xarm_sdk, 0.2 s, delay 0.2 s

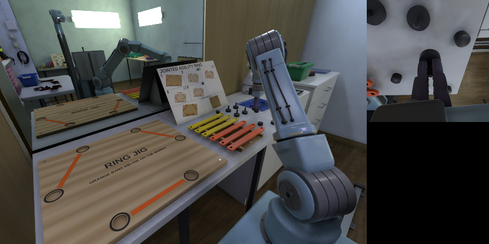R 449 -439 61, 0 0 -100, 18 -98 0, 6. Base. Camera 25 400 399, 70 -56 -44, -63 -77 -3
arm.set_servo_cartesian([449.2, -438.7, 60.6, -179.8, -0.2, 10.6])
arm.set_gripper_position(73)
base.move(0.0, 0.0, 0.0)

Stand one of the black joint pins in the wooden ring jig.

arm.set_servo_cartesian([432.1, -353.1, 89.5, -179.9, -0.1, 10.7])
arm.set_gripper_position(2)
base.move(0.0, -0.1, 0.0)
